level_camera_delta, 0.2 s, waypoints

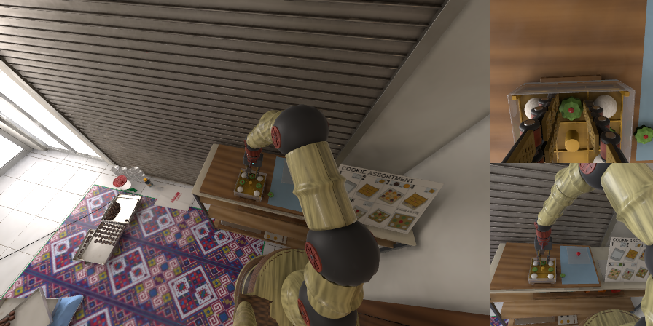R 35 864 510, 0 100 -1, 97 -1 -24, 32. Base. Camera 945, -1 83 56, 100 1 0

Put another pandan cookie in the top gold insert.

R500502500501500501503 B499500500
